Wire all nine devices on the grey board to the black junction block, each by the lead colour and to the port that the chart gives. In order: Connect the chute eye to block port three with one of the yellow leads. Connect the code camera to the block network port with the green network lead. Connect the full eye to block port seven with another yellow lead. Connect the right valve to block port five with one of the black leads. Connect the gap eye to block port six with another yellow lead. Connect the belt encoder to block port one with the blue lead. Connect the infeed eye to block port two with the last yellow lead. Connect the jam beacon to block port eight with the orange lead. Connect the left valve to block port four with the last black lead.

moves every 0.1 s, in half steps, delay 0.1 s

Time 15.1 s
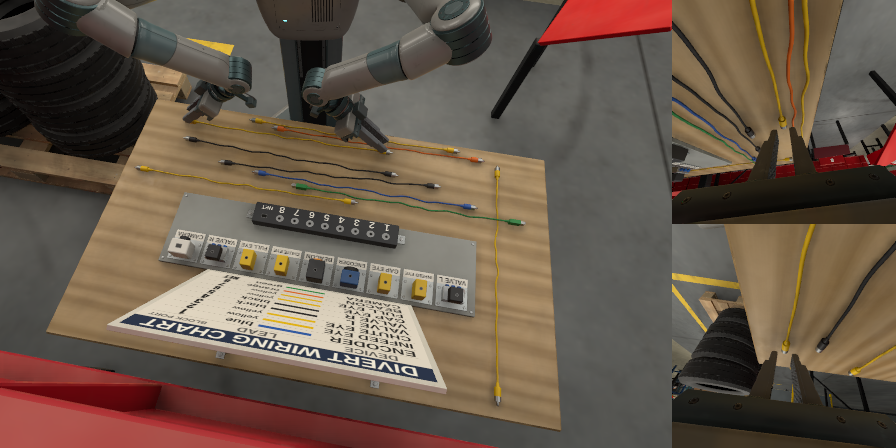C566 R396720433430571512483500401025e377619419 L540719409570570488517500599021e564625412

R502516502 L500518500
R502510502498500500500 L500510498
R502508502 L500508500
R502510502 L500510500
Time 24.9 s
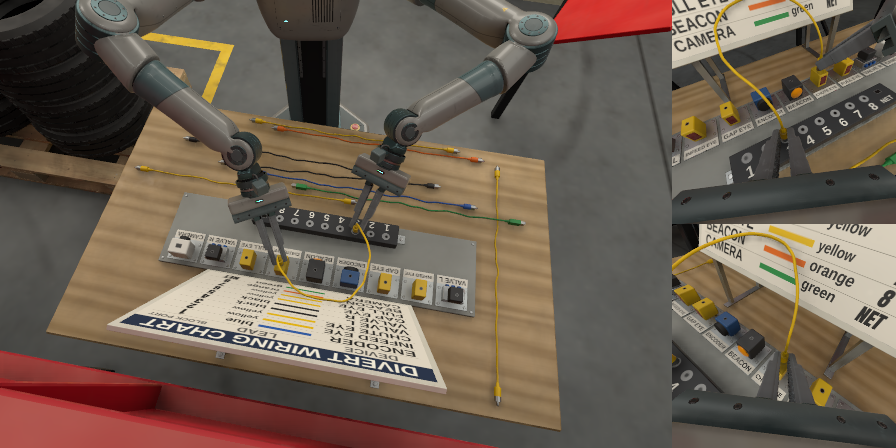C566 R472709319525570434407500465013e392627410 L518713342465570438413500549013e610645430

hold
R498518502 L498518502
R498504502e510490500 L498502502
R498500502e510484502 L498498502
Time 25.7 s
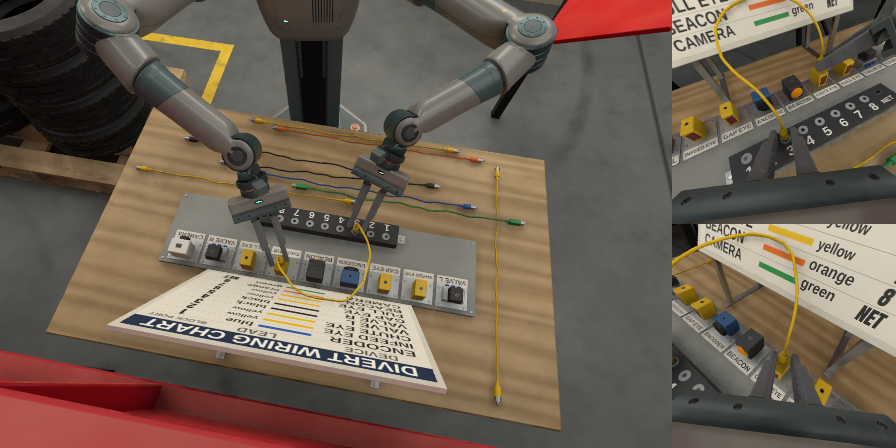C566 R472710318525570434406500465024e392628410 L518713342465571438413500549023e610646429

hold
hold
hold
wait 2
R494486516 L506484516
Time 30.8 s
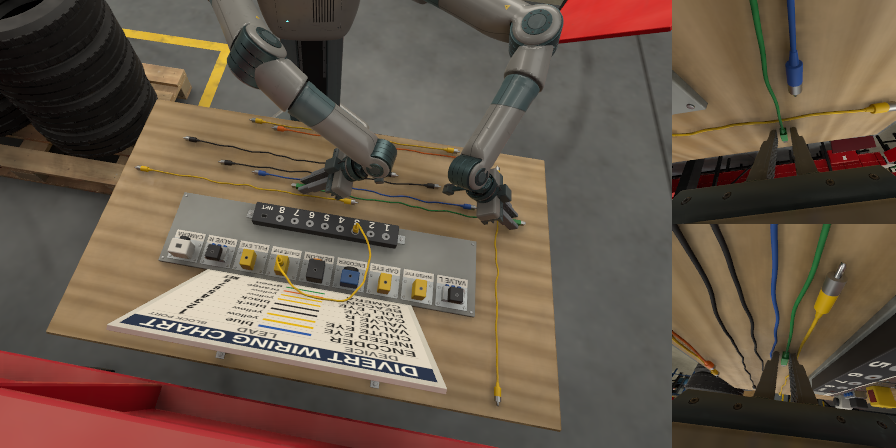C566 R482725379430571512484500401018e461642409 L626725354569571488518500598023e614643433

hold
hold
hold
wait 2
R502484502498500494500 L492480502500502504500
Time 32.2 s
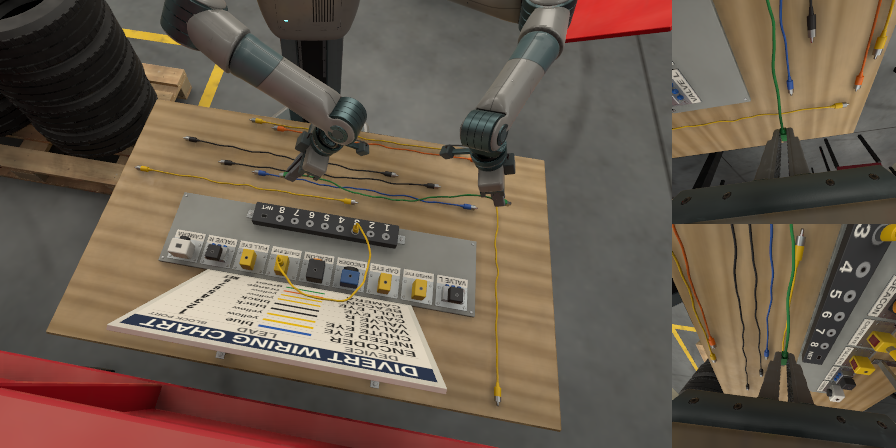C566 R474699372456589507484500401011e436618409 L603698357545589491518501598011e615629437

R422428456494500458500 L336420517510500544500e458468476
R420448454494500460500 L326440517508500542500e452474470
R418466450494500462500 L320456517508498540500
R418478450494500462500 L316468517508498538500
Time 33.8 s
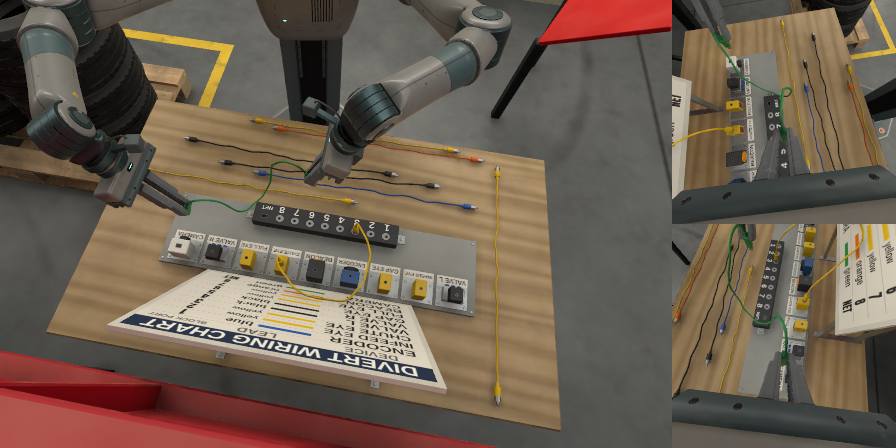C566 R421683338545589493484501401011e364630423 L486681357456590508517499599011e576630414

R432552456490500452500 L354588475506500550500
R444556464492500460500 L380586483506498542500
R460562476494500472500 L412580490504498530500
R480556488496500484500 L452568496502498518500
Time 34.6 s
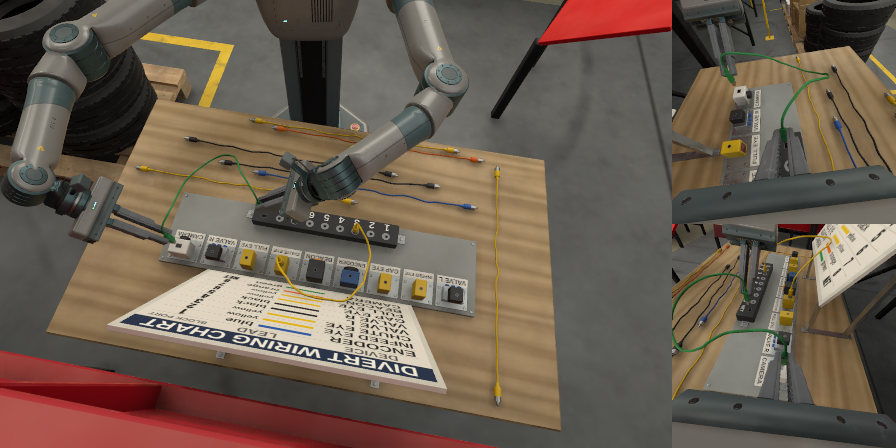C566 R408700329570570488484500401011e359653423 L458704352430571512517500599011e563659407

L502502502
R502498504
R502498504 L504498502
hold
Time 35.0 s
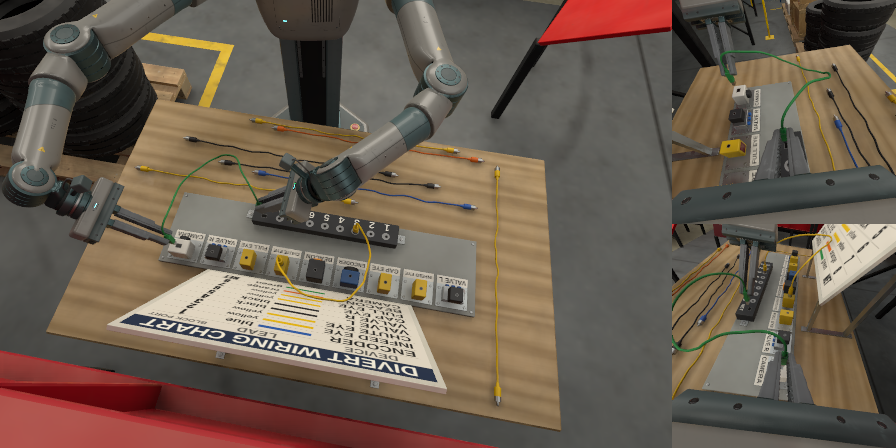C566 R408701329570570488484500401011e359653423 L458704352431571512517500599011e563660407

hold
hold
hold
R506496504 L506498502
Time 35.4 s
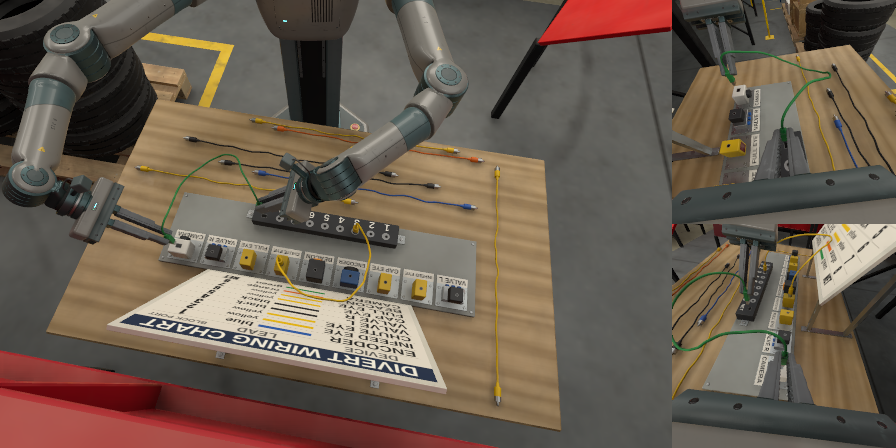C566 R408701329570570488484500401011e359653423 L458704352431571512517500599011e563660407

R508496504
hold
R504496504
hold
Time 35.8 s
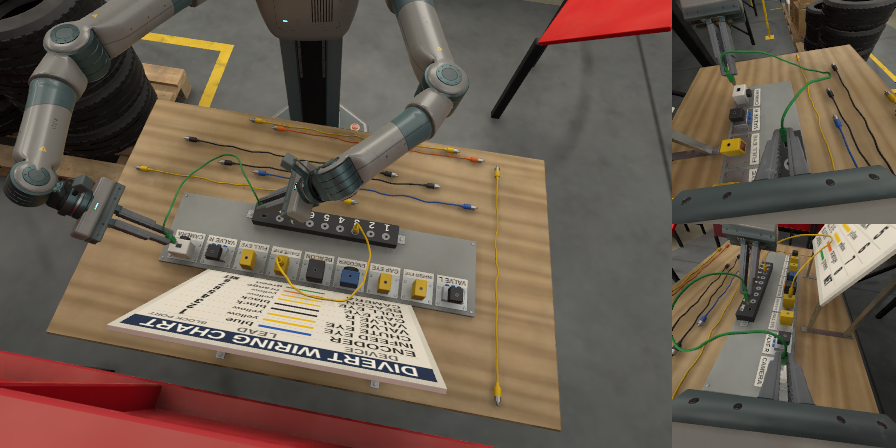C566 R409701329570571488484500401011e359653423 L459704352431571512517500599011e564660407

hold
R504510504500502500500 L504514502498500502500
R506524504 L504528502
R506532504 L504534502
R504528504 L502530500
R502520504 L502522502
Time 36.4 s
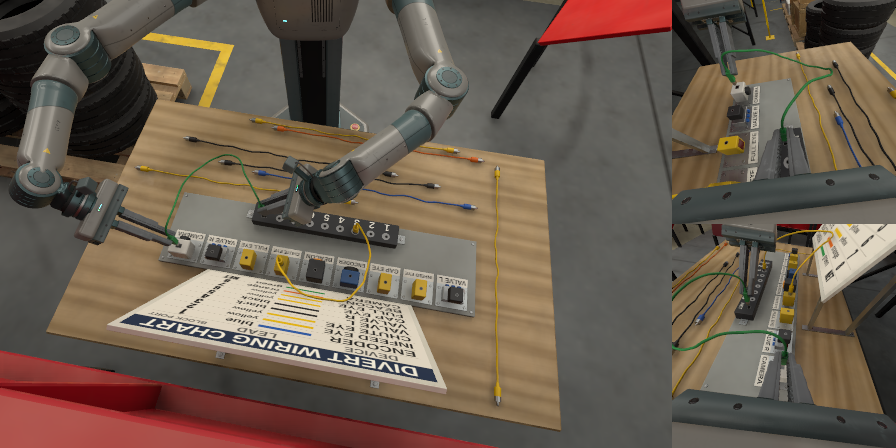C566 R409704329570570488483500401011e359655423 L459708352430571511517501599011e564662408

R502514504 L502516502
R502510502 L502512504
R504510502 L502510502
R504510502
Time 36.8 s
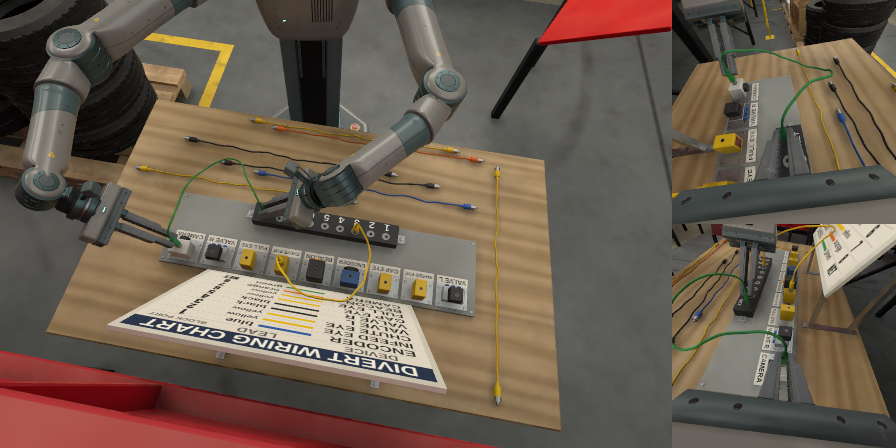C566 R409707329570570488483500401011e359656423 L459711352430570511517501599011e564664408

hold
hold
hold
hold
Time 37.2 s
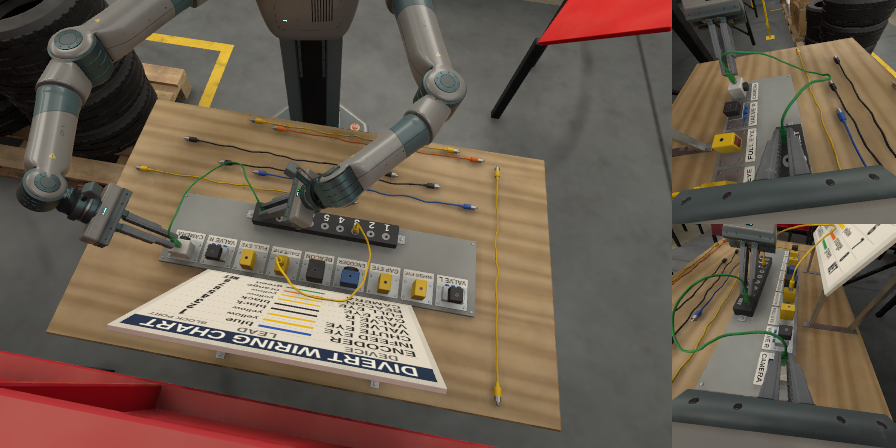C566 R409708329570570488483500401011e359657423 L459712352430570511517501599011e564665408

hold
hold
hold
R504516502 L502516502
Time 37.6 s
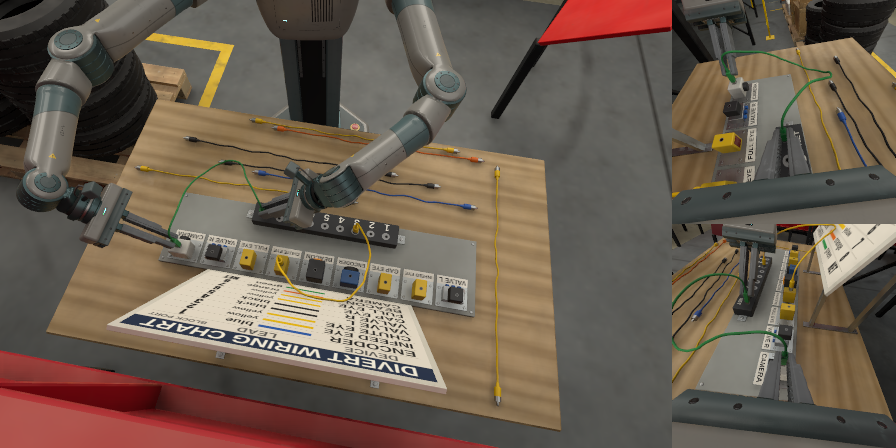C566 R409708329570570488483500401011e359657423 L459712352430570511517501599011e564665408

R504528502 L502528502
R504540502 L502538502
R504546502 L502540502
L502536502
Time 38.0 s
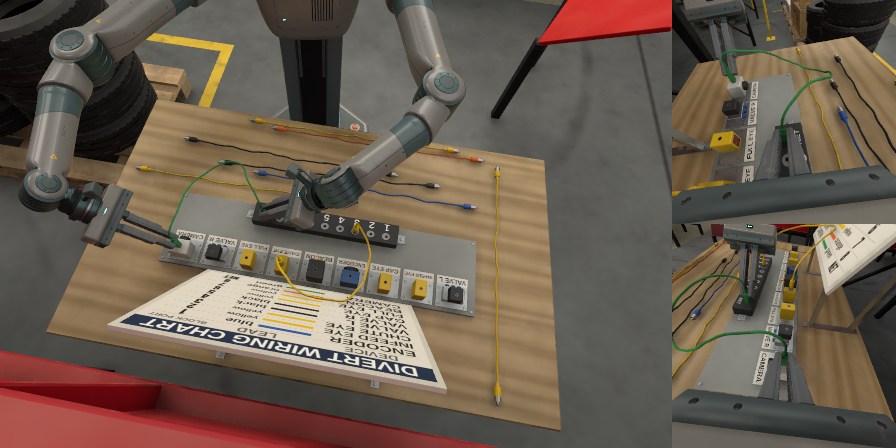C566 R409709329571569487483499402011e359658423 L459713352429570511516502599011e564666408

R504538502
hold
hold
R504544502 L502542502
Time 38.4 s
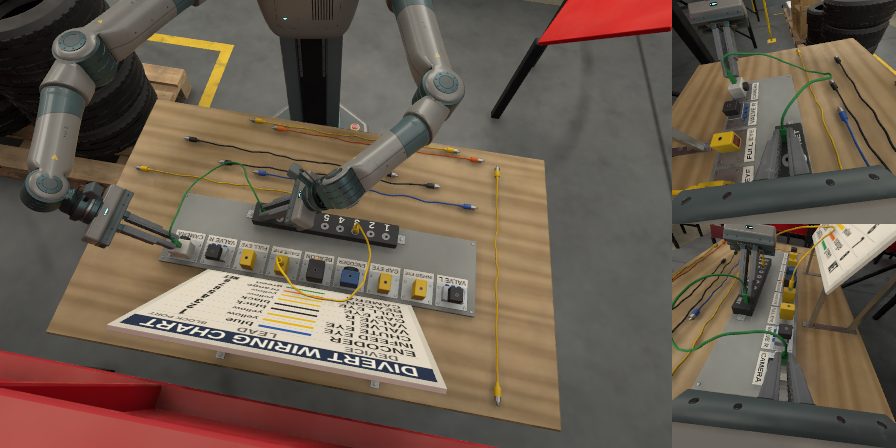C566 R409709329572568486482498402011e359659423 L459713352428569511516502599011e564667408

R504548502 L502546502
L502548502
hold
R502548502
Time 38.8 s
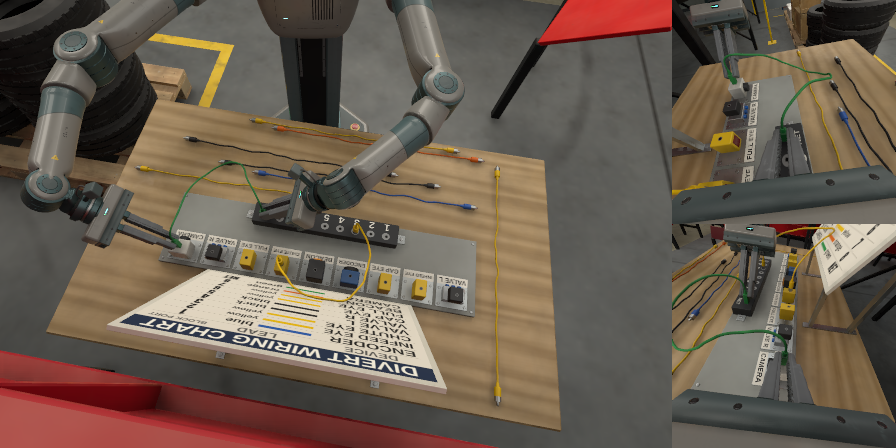C566 R409709329572568486482498402011e360660423 L459714352427568510516502599011e564668408

hold
hold
R502528502 L502528502
R502510502 L502510502e494478496
R502500502e502478498 L502500502
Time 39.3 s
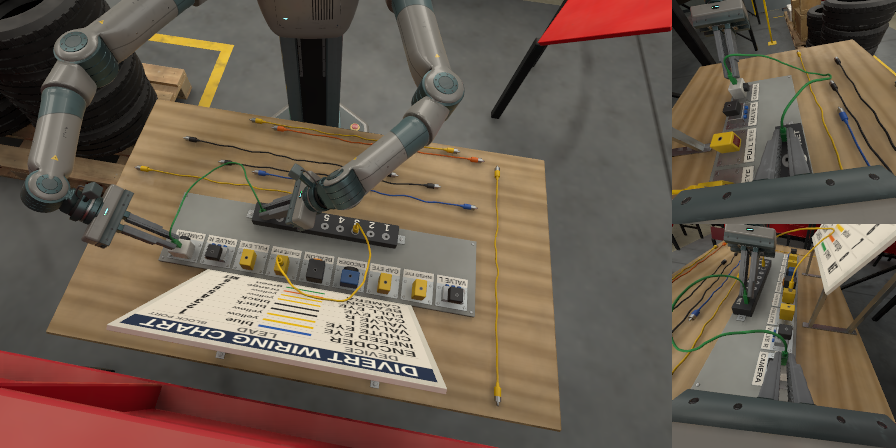C566 R409709329572568486482499402011e360660422 L459714352427568511516502599011e564669408

R502492504 L504494502
R502492504502500506500 L504492502
hold
R502492504
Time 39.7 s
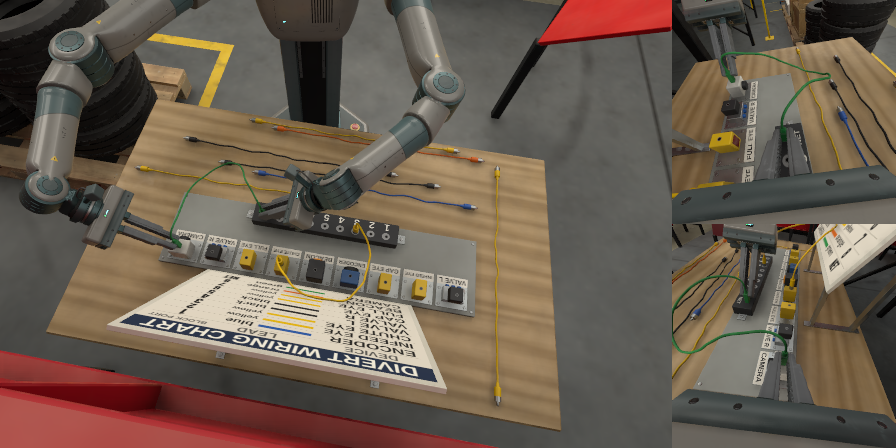C566 R409709329570570488483500401011e359657423 L459714352430570512517500599011e564665408

hold
hold
hold
R502510504 L504512502
R502528504 L504528502
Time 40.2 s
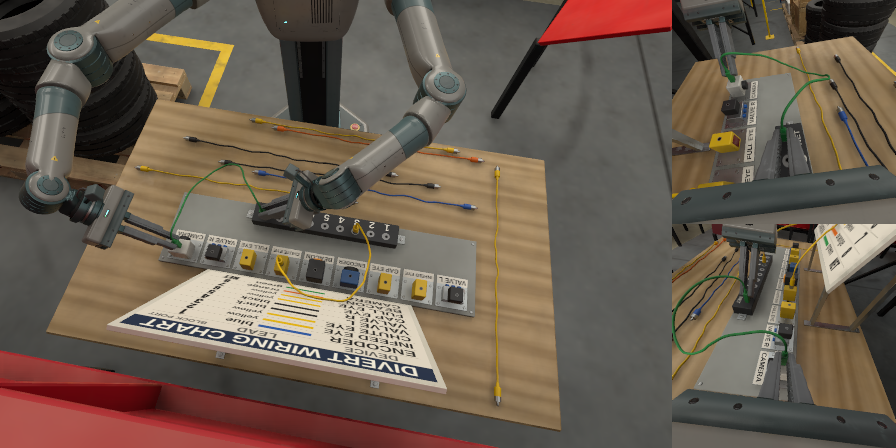C566 R409709329570571488483500401011e359657423 L459714352430570512517500599011e564665408

R502534504 L504534502
hold
R502518502 L504520500
R502502502 L504504500
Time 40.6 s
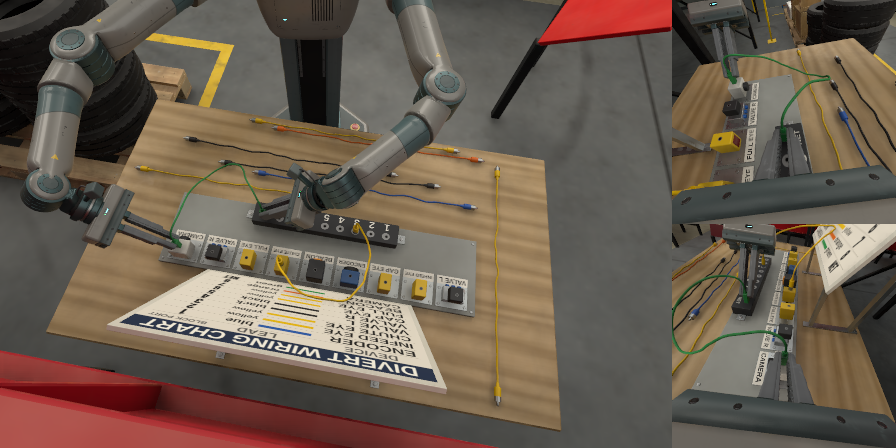C566 R409709329571569486482498402011e359658423 L459714352428568510516502599011e564667408

R502498502 L502500502
R502498504502500504513 L504498502500500494513
L504498502
R502496504
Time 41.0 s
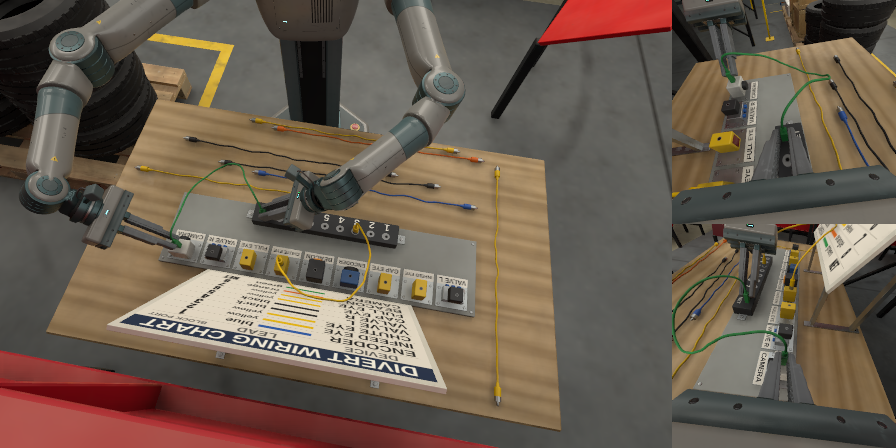C566 R409709329571570488483500401011e359657423 L459714352429570512517500599024e564666408

hold
hold
R502498504
hold
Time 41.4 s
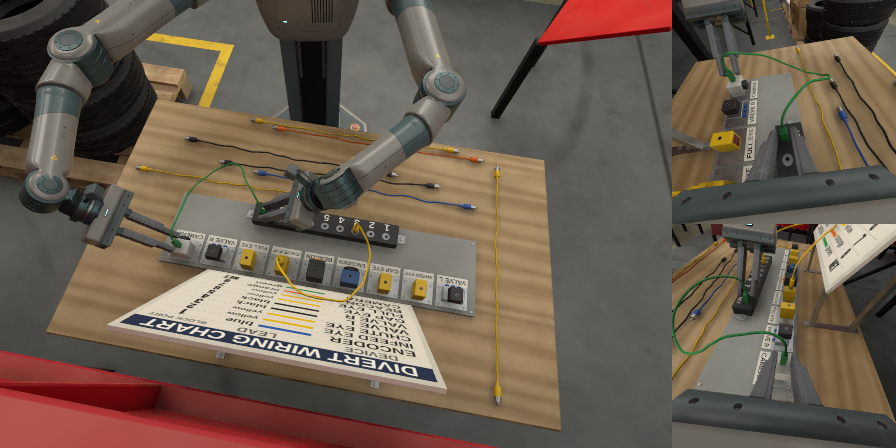C566 R409709329570570488483500401024e359657423 L459714352430570511517500599024e564665408

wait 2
R494488504 L510488502
R482478506500500502500 L522478500
R464460510500500504500 L542458496500500498500
R450446514502498508500 L562442494498500494500
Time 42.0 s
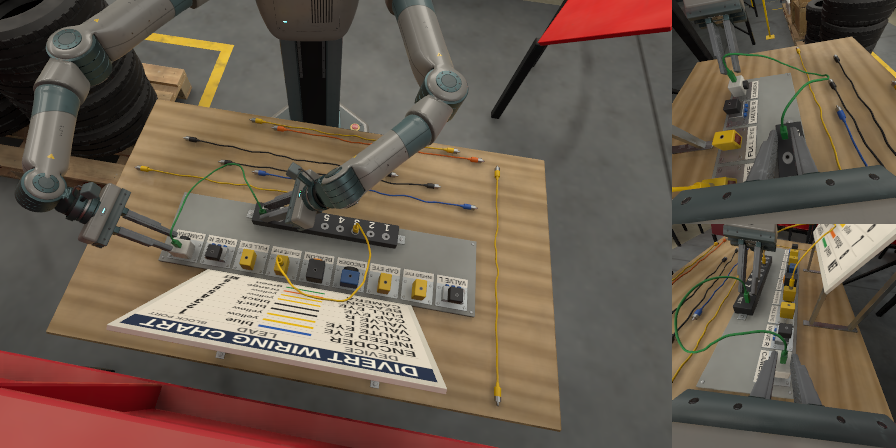C566 R407707329570571488483500401024e358656423 L461712352430570511517501599024e565664408

R434436516504498516500 L584420490498500484500
R426432520504498524500 L602410489496500474500
R428446538506498538500 L604424497494502462500
R434468560508498548500 L596450507492502452500
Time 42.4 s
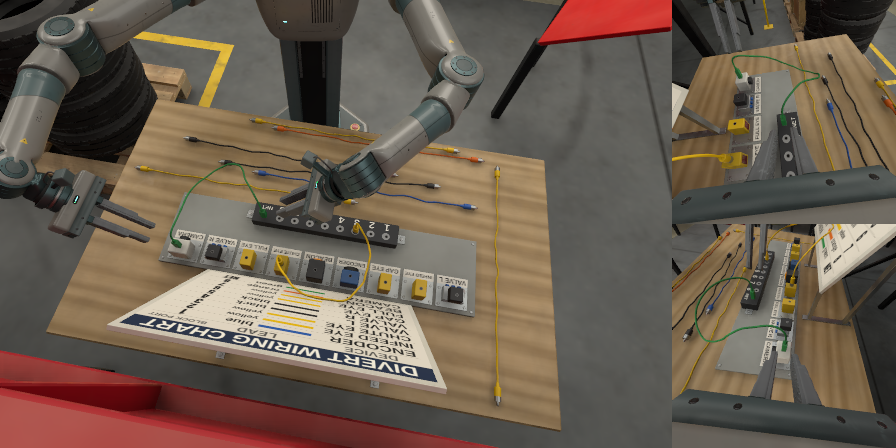C566 R396697331563577490484500401024e358650424 L474699350437577510516500599024e571655409

R446492582510496560500 L580484522490502442500
R453512598510496566500e460436548 L570508530488502434500e472414504
R457522606510496570500 L566522536488502430500e462420504
R459524610510496570500 L564524536486502428500
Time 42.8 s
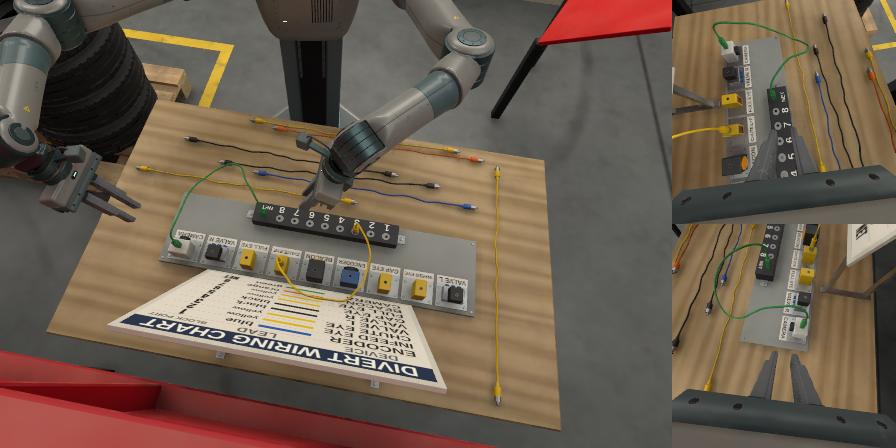C566 R387696344534594495485500401024e351639431 L487697353465594506518501598024e571640410

R459522612510496572500 L566524536486502428500
R461520612512494572500 L564522536486502428500
R459518610510496572500 L566520536486502430500
R461516610510496572500 L564516536486502430500
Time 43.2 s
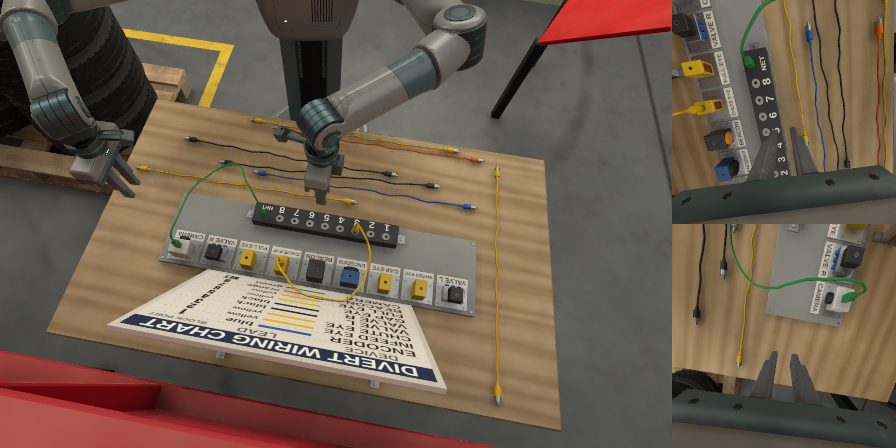C566 R380701362494600500488500401024e346630439 L498701358505600498519501598024e564628411

R461514610510496572500e516470494 L564514536486502430500
R461512608510496570500e524474484 L560514536486502430500
R465520596508496564500 L554522532486502436500
R472534582508496556500 L546534528488502444500
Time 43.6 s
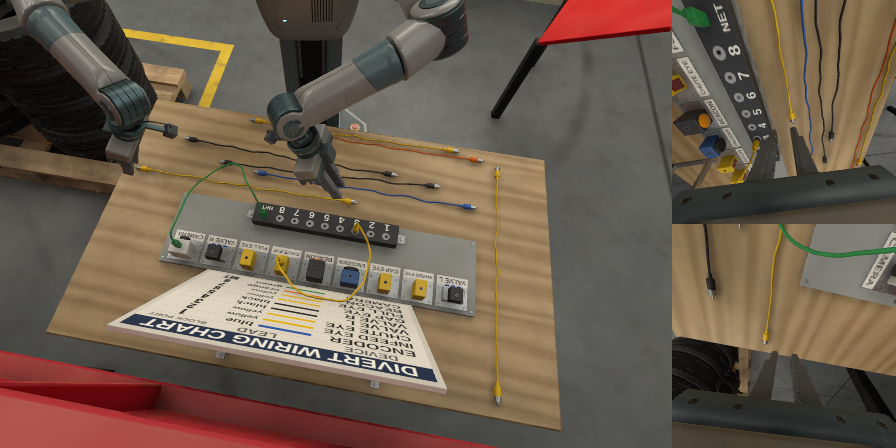C566 R373703380455589504490499400024e347625440 L508704364544589490520500598024e552622411

R480554560506498544500 L534554520490500456500
R488568542506500534500 L526568514494500466500
R492566528504500524500 L516566510496500476500
R496552520502500516500 L512554508496500484500
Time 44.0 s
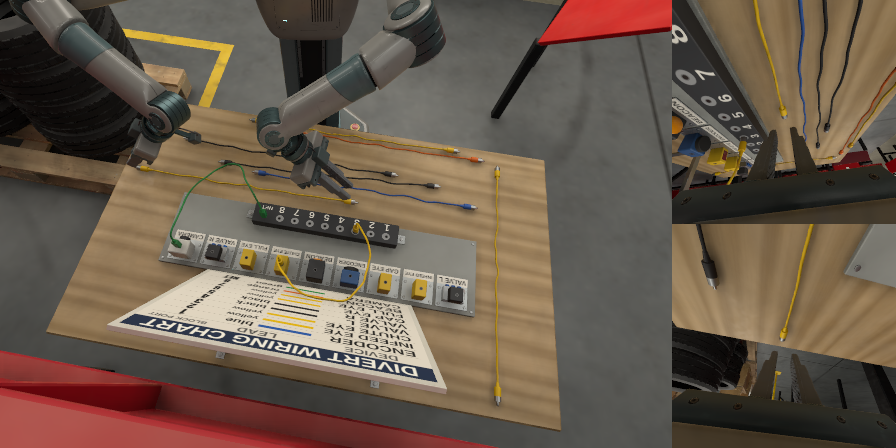C566 R370713390434575506492500400024e351627434 L514713367565575486521500598024e541625410

R498530514502500510500 L506532506
R500514510 L504516506498500496500
R502504506500500502500
hold
